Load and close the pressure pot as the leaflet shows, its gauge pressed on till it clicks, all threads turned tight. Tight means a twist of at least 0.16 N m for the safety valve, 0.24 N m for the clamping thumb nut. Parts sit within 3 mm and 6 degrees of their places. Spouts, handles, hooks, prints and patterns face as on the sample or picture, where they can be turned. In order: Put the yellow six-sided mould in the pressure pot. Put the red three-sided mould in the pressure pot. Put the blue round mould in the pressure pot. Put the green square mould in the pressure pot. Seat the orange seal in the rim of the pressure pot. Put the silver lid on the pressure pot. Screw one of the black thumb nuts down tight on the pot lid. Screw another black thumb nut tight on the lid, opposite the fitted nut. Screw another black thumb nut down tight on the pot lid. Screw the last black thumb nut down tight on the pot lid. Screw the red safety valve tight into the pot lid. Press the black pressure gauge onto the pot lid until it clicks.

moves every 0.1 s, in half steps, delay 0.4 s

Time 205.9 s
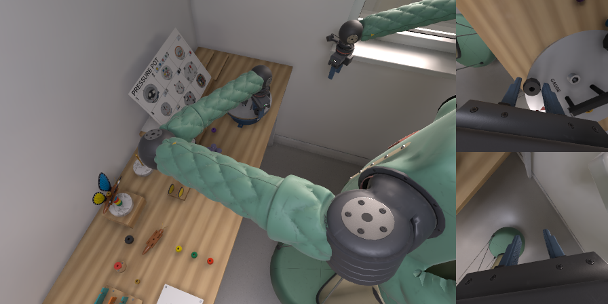C560 R614732484500600500571501571045e731630461 L526747443500600499457501590030e448665347

L500496497501572501500e505482515
L500496497500602500500
L499496499500610500500e503470520
L499496499500610500500
L499496499500610500500e505472518
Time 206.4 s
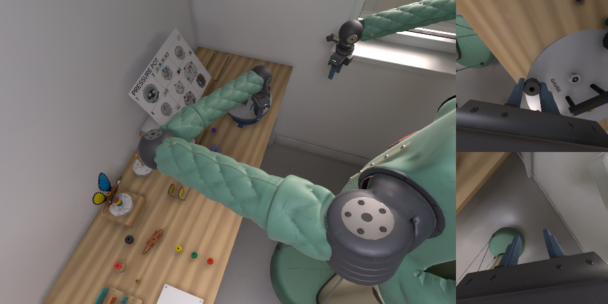C560 R614731484500600500571501571045e731630461 L526747443500600500470500595030e448664347

L499498499500610500500
L499498499500608500500e506472520
L499498499500610500500
L499498499500612500500
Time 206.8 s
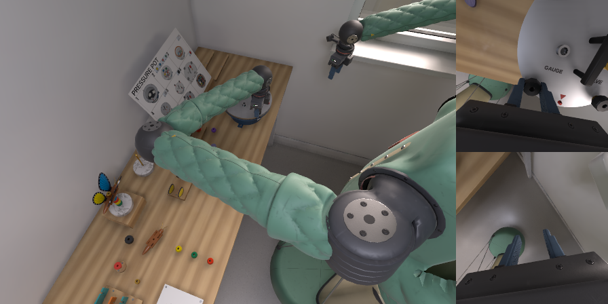C560 R615731484500600500571501571045e731630461 L526747443500600500548500588030e447657350

L499498499500610500500e509478520
L499498499500608500500
L500498500500608500500
L500498500500610500500e509482517
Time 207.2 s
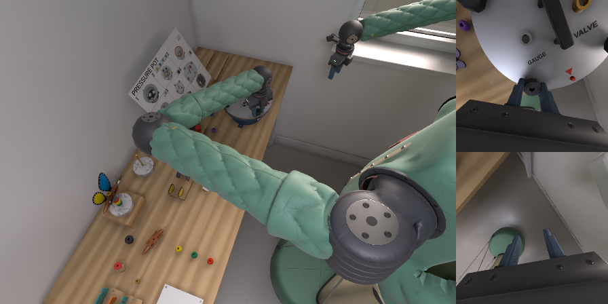C560 R614732484500600500571500571045e731630461 L526747443500600500597500525030e447651352

L501498499500612500500
L501498499500612500500e510482518
L501498499500612500500
L501498499500610500500e509486514
